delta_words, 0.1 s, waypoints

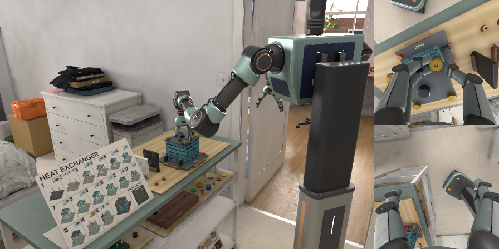R 492 533 1763, 1 100 -1, 79 -1 -61, 126, tips 0 -80 143, 12 78 144, -12 79 144. L -33 602 1442, 0 100 0, -88 0 -48, 18, tips 0 19 146, 12 -16 146, -12 -15 146. Base. Camera 759, -1 33 94, 100 3 0

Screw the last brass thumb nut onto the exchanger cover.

R right 0 tipaway 1t500501500i500500500m500500500 L right 0 cw 28 close 14t500494497i500504499m500503499 B501500500
